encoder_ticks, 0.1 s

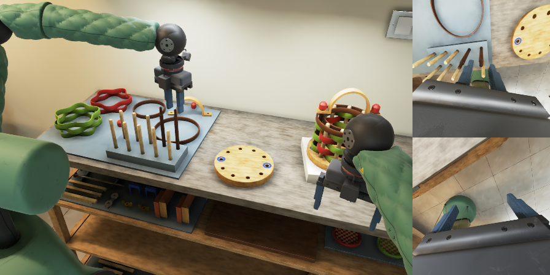R joints 116 83 -87 123 -71 112 -136, 524 -486 138, 0 0 -100, 0 -100 0, 110. L joints 139 32 -115 109 129 -83 58, 638 61 198, 0 1 -100, -13 -99 -1, 34. Torso joints 353. Camera -93 -517 718, 70 44 -57, 53 -85 -1
3372,2990,1057,3444,1243,3325,498,110,3627,2417,743,3292,3512,1106,2706,34,353

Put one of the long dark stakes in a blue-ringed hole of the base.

3372,2990,1057,3444,1243,3325,498,110,3616,2418,727,3312,3495,1136,2714,34,353
